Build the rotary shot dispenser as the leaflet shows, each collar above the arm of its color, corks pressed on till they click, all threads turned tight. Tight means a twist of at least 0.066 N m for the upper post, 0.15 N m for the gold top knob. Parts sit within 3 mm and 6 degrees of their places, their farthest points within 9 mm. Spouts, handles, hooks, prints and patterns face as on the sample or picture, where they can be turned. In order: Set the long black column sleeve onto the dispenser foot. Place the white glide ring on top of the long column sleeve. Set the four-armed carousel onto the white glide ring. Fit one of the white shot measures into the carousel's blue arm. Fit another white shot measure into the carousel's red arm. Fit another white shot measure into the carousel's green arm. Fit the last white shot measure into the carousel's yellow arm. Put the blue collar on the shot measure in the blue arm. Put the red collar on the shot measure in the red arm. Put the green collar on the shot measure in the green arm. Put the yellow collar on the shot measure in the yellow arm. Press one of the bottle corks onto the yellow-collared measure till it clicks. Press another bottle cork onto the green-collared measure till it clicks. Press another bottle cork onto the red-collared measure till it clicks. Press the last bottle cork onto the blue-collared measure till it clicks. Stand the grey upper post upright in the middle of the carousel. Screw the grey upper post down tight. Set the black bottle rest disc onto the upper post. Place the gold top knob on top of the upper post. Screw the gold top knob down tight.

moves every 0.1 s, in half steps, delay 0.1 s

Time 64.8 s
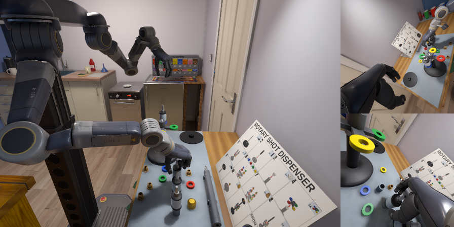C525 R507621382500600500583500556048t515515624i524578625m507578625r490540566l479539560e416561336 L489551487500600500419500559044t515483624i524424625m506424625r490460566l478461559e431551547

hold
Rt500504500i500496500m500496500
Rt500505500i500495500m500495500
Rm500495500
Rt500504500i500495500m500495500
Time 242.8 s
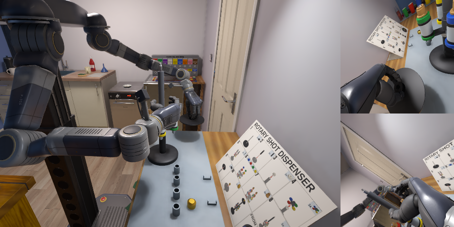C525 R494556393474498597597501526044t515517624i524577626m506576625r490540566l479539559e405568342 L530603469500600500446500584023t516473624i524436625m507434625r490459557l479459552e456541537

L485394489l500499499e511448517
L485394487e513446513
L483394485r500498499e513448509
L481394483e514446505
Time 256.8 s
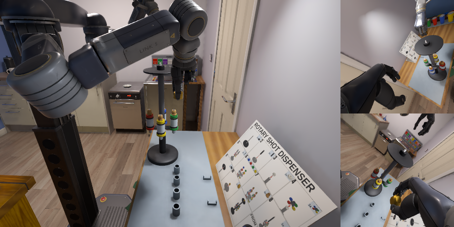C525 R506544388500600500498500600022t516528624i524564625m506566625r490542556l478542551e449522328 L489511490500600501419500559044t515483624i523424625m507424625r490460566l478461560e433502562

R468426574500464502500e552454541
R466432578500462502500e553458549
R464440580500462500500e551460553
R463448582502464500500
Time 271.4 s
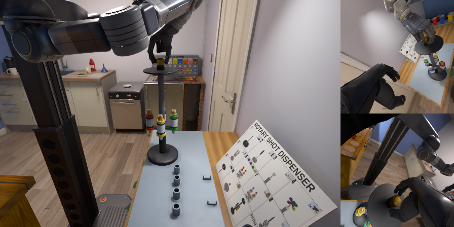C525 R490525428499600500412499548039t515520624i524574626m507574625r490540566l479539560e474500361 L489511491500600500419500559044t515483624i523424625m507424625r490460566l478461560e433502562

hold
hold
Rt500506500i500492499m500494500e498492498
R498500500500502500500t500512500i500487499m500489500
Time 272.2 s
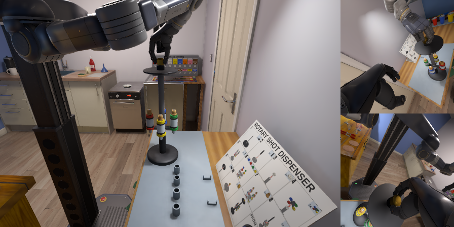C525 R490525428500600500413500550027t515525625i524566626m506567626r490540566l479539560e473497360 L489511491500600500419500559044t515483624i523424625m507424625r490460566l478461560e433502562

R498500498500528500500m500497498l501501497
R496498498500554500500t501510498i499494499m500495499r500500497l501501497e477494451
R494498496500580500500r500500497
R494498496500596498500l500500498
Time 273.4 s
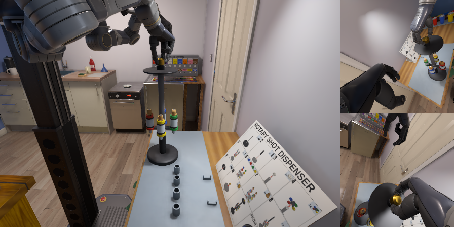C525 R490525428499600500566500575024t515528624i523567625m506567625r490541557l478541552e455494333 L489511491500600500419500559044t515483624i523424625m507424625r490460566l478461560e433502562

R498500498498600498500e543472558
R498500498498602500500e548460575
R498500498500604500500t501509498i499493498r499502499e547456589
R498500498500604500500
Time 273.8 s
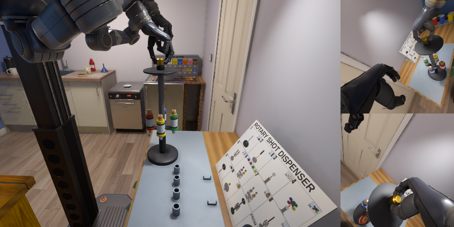C525 R490525428500600500600500510024t516528624i524567626m506566625r490542556l478542551e463488345 L489511491500600500419500559044t515483624i523424625m507424625r490460566l478461560e433502561

R498498498500580500500
R498498496500538500500
R498498496500510500500
R496498494 L496498494
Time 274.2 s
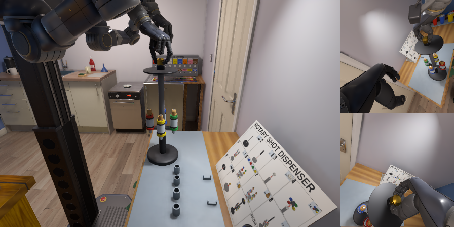C525 R490525428500600500593500464024t515527624i524566625m506566625r490543556l478542551e469482360 L489511491500600500419500559044t515483624i523424625m507424625r490460566l478461560e433502561

hold
Rt500505499i500497499m500498499
Rt499500500i499500500m500501500
R498500496500492500500t499498500i500501500m500502500
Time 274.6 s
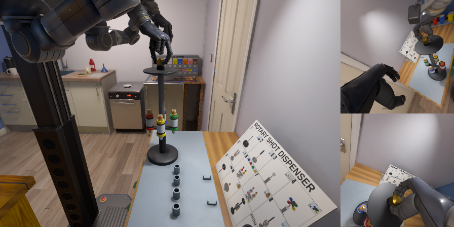C525 R490525428500600500593500464024t516527624i524566625m506566625r490543556l478542551e469482360 L489511491500600500419500559044t515483624i523424625m507424625r490460566l478461560e433502562

R498500496500480500500t499497500i500503500m500503500
R496500496500456500500t500497500i500504500m500504500e486514457
R496500498500422500500t500495500i500506500m500506500r500499502l500499501
R496498498502400500500r501496503l501497503
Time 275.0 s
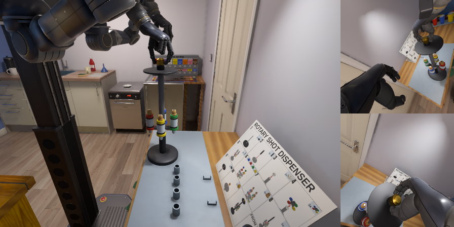C525 R490526428500600499599500489031t515524625i524570626m506570625r490543556l478542551e468483355 L489511491500600500419500559044t515483624i523424625m507424625r490460566l478461560e433502562

R498498496502394500500r500499505l501497504e467582418
R498498496502396500500r500499504l500499504
R498498498502396500500r500500507l500500503
R498500500500396500500
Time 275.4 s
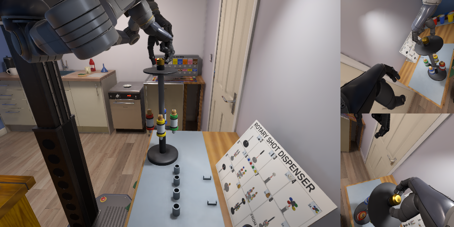C525 R490525428499600500578501562038t515520625i524574626m506574625r490541561l478540555e462499339 L489511490500600500419500559044t515483624i523424625m507424625r490460566l478461560e433502562

R498500500500396498500l501500502e509560512
R498500500500394498500
R498500498500392500500l500500502
R496500498500392500500l500500502e539512558
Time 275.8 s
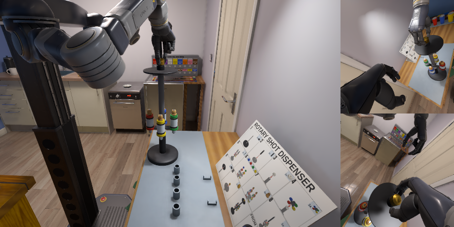C525 R490525428500600500511500599039t515520625i524574626m506574625r490540566l479540557e463513340 L489511491500600500419500559044t515483624i523424625m507424625r490460566l478461560e433502562

R498500500502390500500
R498500500500390500500e538456562
R496500500500390498500e529416556 Le506502498
R496496498502406498500e521414553
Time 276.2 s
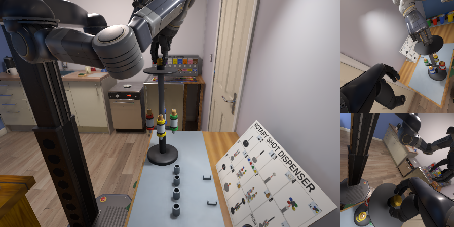C525 R490526428499600500434500575039t515520625i524574626m506574625r490540566l478540559e472512354 L489512491500600500419500559044t515483624i523424625m507424625r490460566l478461560e433503562

R496496498502446500500
hold
R498500496
hold
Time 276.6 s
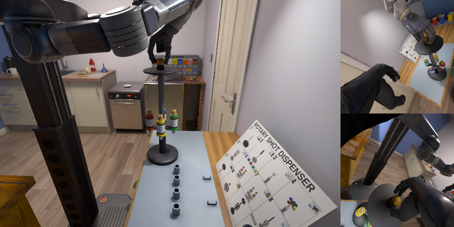C525 R490525428499600500412499548039t515520625i524574626m506574625r490540566l478540559e474501361 L489511491500600500419500559044t515483624i523424625m507424625r490460566l478461560e433503561

hold
Rt500502500i500498500m500499501e498488498
Rt500511500i500489500m500491501
Rt500512500i500488500m500489500e498484498
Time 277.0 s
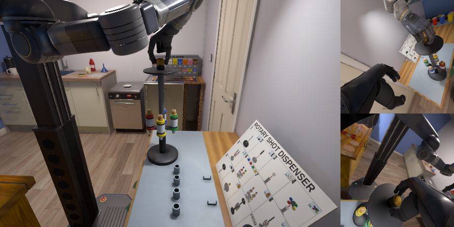C525 R490525428499600500413499549037t515521625i524573626m506573625r490540566l478540559e474500361 L489511491500600500419500559044t515483624i523424625m507424625r490460566l478461560e433503561

R496498496500502498500t500503499i500498499m500498499
R496500496500504498500t500505498i500501499m500501499r500500499l501500499
R496500498500508500500t501510497i499499498m500500498r500500497l501500497e498492496
R496498498500530500500i499497499m500497498
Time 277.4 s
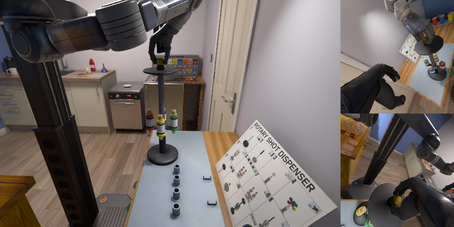C525 R490526428500600500414500550027t515526624i524567625m506568625r490540565l479540559e473498359 L489511491500600500419500559044t515483624i523424625m507424625r490460566l478461560e433503561

R496498498500556500500t501511498i499496500m500496499r500500497
R496498498500578500500i500496500r500500497l500500498
R494498498500594500500t501508498m500497500l500500498
R496498498502602500500r500500497l500501498e443486421
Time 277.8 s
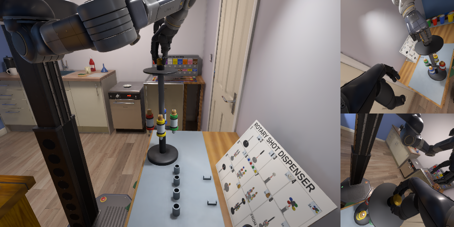C525 R491526428500600499446501584024t514527624i524566625m506567625r490540561l479540555e469497350 L489511491500600500419500559044t515483624i523424625m507424625r490460566l478461560e433503561

R496498498502602500500t502509498r500500497l500501498
R496500500500598500500t502509498i499496499m500495499l500501498e447474447
R498500500500596500500m500495498r500501498l500501498e468498468
R500500500500594500500t502510498i499494499m500493498r500501498l500501498e487508487
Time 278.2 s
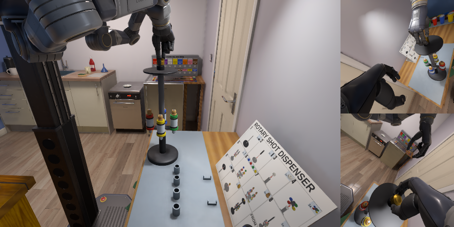C525 R490526428500600500518500598023t514528624i524566625m506568625r490540558l478541553e457493335 L489511491500600500419500559044t515483624i523424625m507424625r490460566l478461560e433503561

R500500500500594500500e500502498
R498500498500596500500e517494519
R498500498500598500500m500494498r499501499e532486538
R500500498500600500500e545480560
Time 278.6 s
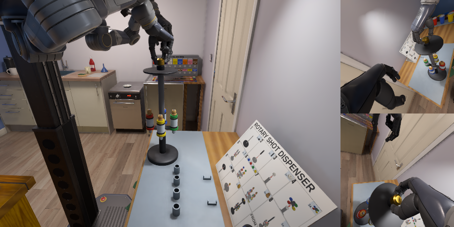C525 R490526428500600500578500562023t515528624i524566626m506567625r490541557l478542551e456493335 L489511491500600500419500559044t515483624i523424625m507424625r490460566l478461560e433503561

R500500498500602500500e546460575
R500500498500604500500t500510497i499495498r500502499e545452590
R498500496498604500500
R498500496498580500500e533480580
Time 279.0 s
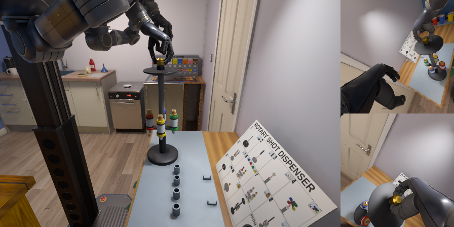C525 R490526428500600500600500491023t515528624i524565625m507567625r490543556l478542551e466486350 L489511491500600500419500559044t515483624i523424625m507424625r490460566l478461560e433503561

R498498496500540498500t500509498i499496499m499496499
Rt500508498i499497499
R496498492
Rt501508498m500496499
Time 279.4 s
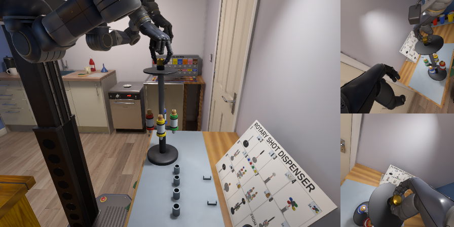C525 R490526428500600500593500464024t515527624i524565625m506567625r490543556l478542551e470483360 L489511491500600500419500559044t515483624i523424625m507424625r490460566l478461560e433503561

Rt501510498i499496499
R498500498500500500500t500510498
hold
Rm500495498
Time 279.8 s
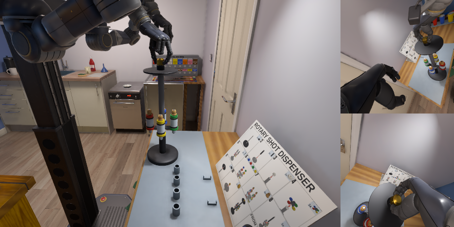C525 R490526428501600500593499464023t515528624i523566625m506567625r490543556l478542551e470483360 L489511491500600500419500559044t515483624i523424625m507424625r490460566l478461560e433503561

hold
Rt500506499i500497500m500497499
Rt500501500i500499500m500499500
R498500494500494502500t500499500i500501500m500501500
R498500494500484500500t500498500i500503500m500503500
R496500496500462500500t500497500i500504500m500504500
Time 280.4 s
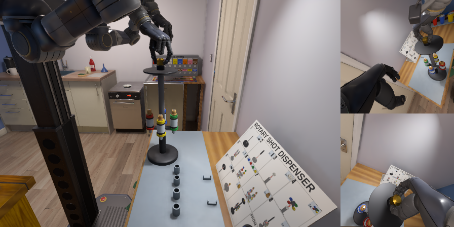C525 R490526428500600500594500467026t516526625i524566625m506567625r490543556l478542551e470483360 L489511491500600500419500559044t515483624i523424625m507424625r490460566l478461560e433503561

R496500496500428500500t499494500i500506500m500506500r500499501l500499501
R498500496500402500500r500499502l500500503e469560412
R498498494502396500500i500504500r500498506l500499503
R496498496502396500500r500499504l501498506
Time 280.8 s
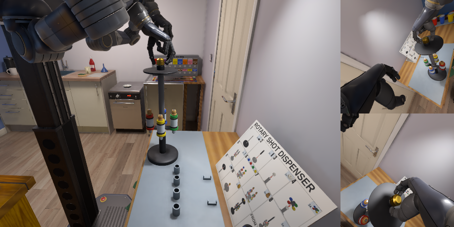C525 R490526428499600499597501524037t515520625i524572625m506573625r490542557l478541553e466491347 L489511491500600500419500559044t515483624i523424625m507424625r490460566l478461560e433503561

R496498500502396500500r500498507e478582459
R498498500500394500500r500499505l500500503
R500498500500392498500r500499504l500500502
R498500500502392498500r500500502l500500502
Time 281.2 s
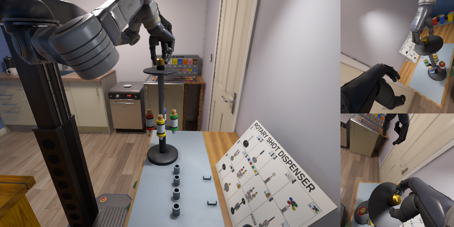C525 R490525428499600500551501586039t515520625i524574625m506574625r490540565l478540558e461508338 L489511491500600500419500559044t515483624i523424625m507424625r490460566l478461560e433503561

R498500500500392500500e531530544
R498500498500390500500
R496500498500390498500e542494568
R496502500500390498500e538460562
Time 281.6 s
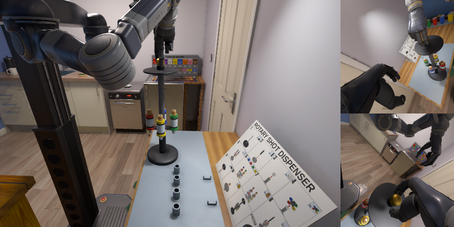C525 R490526428499600500472500596039t515520625i524574625m506574625r490540566l478539559e467516347 L489511491500600500419500559044t515483624i523424625m507424625r490460566l478461560e433503561

R496500500500390498500e531420556 Le502502500
R498498498500402500500e523412555
R498496498502442500500
Re503482512
